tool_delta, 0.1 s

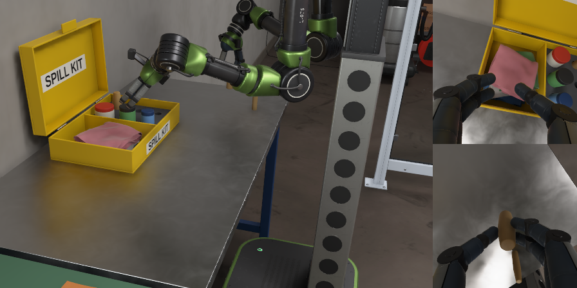R 76 600 1915, 0 100 0, 81 0 58, 15, tips 0 -16 145, 12 16 147, -12 16 146. L -221 512 1355, -62 77 18, 16 -10 98, 26, tips 0 22 145, 12 -21 147, -12 -21 146. Base. Camera 713, 2 43 90, 100 -4 0

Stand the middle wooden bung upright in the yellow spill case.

R502456477500500495485t500510497i500490497m500492497 L500500500500500500501t500501500i500500500m500500500 B500500500
